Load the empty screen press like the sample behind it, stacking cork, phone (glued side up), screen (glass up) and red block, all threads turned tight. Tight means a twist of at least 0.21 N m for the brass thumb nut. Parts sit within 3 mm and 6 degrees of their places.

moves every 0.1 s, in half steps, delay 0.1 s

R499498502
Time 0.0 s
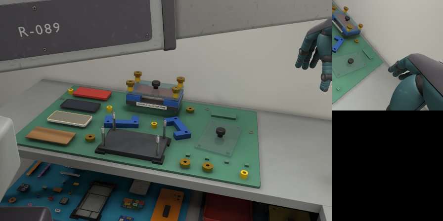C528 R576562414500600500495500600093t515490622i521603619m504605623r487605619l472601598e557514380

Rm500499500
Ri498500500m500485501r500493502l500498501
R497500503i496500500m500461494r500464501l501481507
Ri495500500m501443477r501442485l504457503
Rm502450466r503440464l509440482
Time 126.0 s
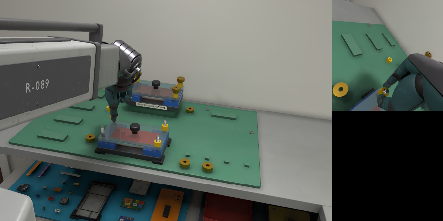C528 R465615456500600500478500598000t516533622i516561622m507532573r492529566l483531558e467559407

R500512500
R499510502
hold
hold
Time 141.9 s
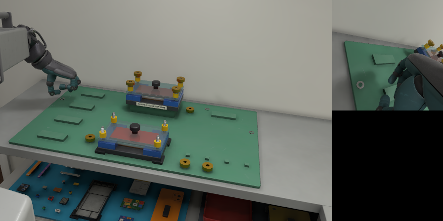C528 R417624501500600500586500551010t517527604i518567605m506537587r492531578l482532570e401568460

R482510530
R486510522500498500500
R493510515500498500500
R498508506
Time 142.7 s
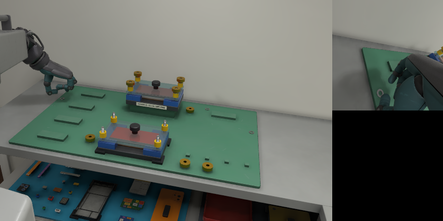C528 R413628509500600500584500554008t517528604i518567605m506536587r492531578l482532570e397572467

R503514500
R501528498
R501526498
R500518500
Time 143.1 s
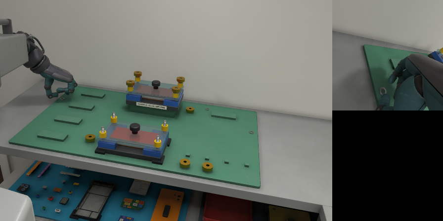C528 R413632509500600500584500554008t517528604i518567605m506536587r492531578l482532570e397574467

R502512501
R502508501
hold
hold
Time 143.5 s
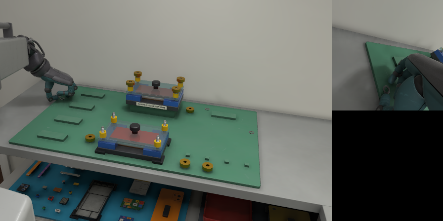C528 R413634509500600500584500554008t517528604i518567605m506536587r492531578l482532570e397577467

hold
R501502498
hold
hold
R502504501
hold
Ri499501501
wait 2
Rt500503500i500497500
Rt500505500i500496500
hold
Ri500496500
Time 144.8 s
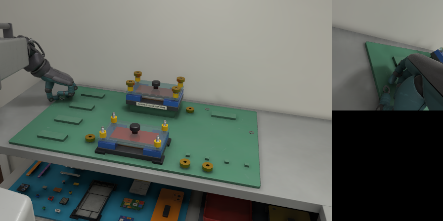C528 R413634509500600501584499554005t517531604i518566605m506536587r492531578l482532570e397577467

Rt500502500i500496500
Ri500496499
Rt501502500i501495499
R500502500t501502500
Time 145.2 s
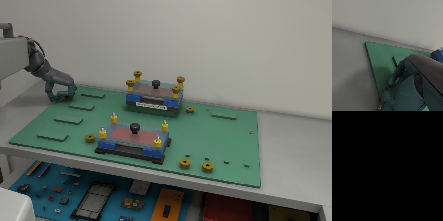C528 R413634509500600501584500554000t517534604i518562604m506536587r492531578l482532570e397577467

Rt500502501i500496500
Rt500502501i501496500
Rt500502501i500498500
Rt500503501i500501500
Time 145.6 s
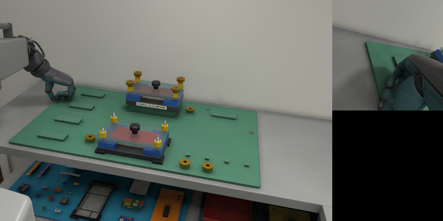C528 R413634509500600500584500554000t517538603i519558604m506536587r492531578l482532570e397577467

hold
Rt500503501i500501500
Rt500502500
hold
Rt500501501
Rt500501501
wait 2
